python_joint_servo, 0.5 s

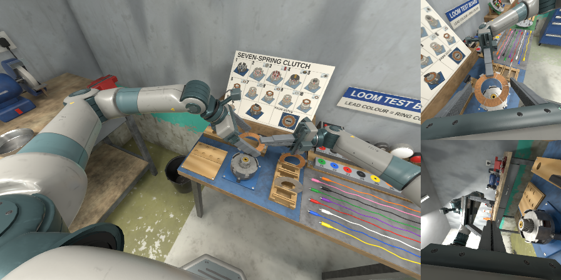R joints 66 33 -84 76 -14 72 -12, 568 -12 193, -43 91 0, 0 0 -100, 2. L joints 72 45 -73 129 -112 58 19, 548 30 206, 30 -64 -71, -90 -43 0, 111. Torso joints 717. Base. Camera 131 28 634, 63 24 -74, 35 -94 0
right.servo_j([1.153, 0.584, -1.464, 1.331, -0.247, 1.256, -0.216])
right.gripper.move(0.002)
left.servo_j([1.255, 0.778, -1.277, 2.244, -1.947, 1.011, 0.337])
left.gripper.move(0.111)
torso.move(0.717)
base.move(0.000, 0.000, 0.000)

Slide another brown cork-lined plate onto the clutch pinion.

right.servo_j([1.153, 0.584, -1.464, 1.329, -0.246, 1.257, -0.215])
right.gripper.move(0.018)
left.servo_j([1.256, 0.777, -1.278, 2.243, -1.946, 1.012, 0.338])
left.gripper.move(0.101)
